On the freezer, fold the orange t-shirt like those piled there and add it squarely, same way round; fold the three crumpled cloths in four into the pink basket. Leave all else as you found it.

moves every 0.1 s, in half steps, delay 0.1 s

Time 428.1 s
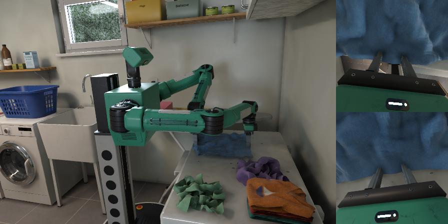C515 R604636552500600500527500596050e540577485 L533637566500600499472500404049e561542645

hold
hold
hold
R499506499501502501494 L499504501500500500494
hold
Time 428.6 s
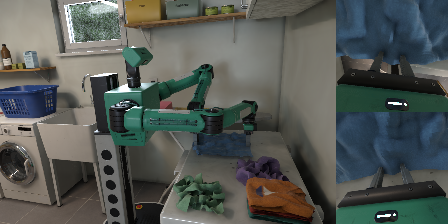C515 R604636552500600499527501596037e540577485 L533637566500600500472500404037e561542645

R497506500501500499493 L499504501500500500493
hold
R499506499500500500494 L499504499500500500494
hold
R497506500501500501494 L499504501500500500494
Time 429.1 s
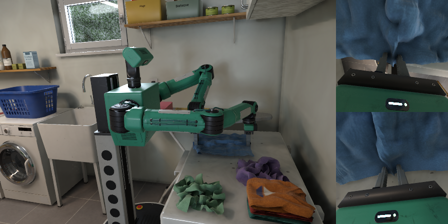C515 R604636552500600499528501596025e540577485 L533637566500600499472500404024e561542645

hold
R499506499500500500493 L499504499501500501493
hold
R499506499500500500496 L500504500500500500496
hold
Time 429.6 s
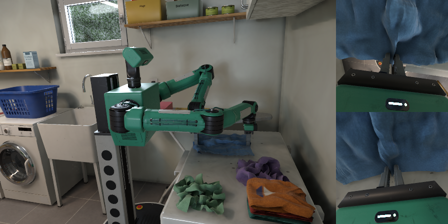C515 R604636552500600499527501596007e540577485 L533637566500600500472500404006e561542645

R499506499501500499495 L499504501501498499495
hold
L499504501500500500500
hold
hold
